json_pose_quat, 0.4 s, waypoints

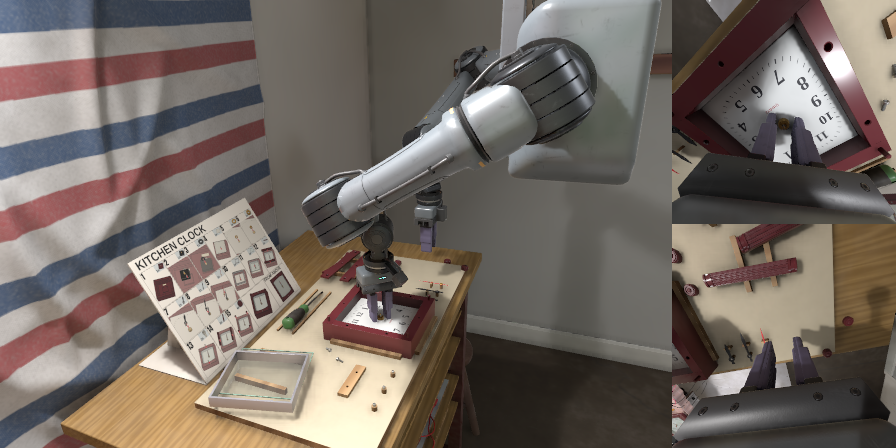R 325 -270 116, 0 0 -100, -3 -100 0, 26. L 366 2 51, 0 0 -100, 75 66 0, 24. Base. Camera -9 960 697, 41 -83 -37, -90 -42 -6
{"right": {"position": [0.325, -0.270, 0.116], "rotation": [0.000, -1.000, 0.014, 0.000], "gripper": 0.026}, "left": {"position": [0.366, 0.002, 0.051], "rotation": [0.000, 0.410, 0.912, 0.000], "gripper": 0.024}, "base": [0.000, 0.000, 0.000]}

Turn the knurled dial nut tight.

{"right": {"position": [0.325, -0.270, 0.117]}, "left": {"position": [0.366, 0.002, 0.050], "rotation": [0.000, 0.105, 0.994, 0.001], "gripper": 0.000}}
